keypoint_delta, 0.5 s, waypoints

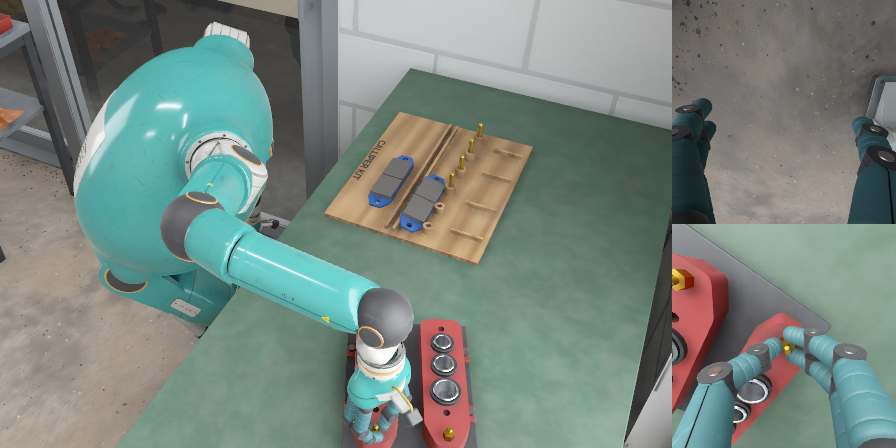R 56 893 546, 1 100 -1, -83 0 -55, 1, tips 0 -10 146, 12 8 146, -12 9 147. L -261 1594 1588, 0 100 1, 10 1 -100, 126, tips 0 75 145, 12 -74 147, -12 -74 147. Base. Camera 1812, 0 68 73, 100 0 0

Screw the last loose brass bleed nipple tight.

R500500498497500483500500516t500513494i500493497m500489495 L500500500 B500500500
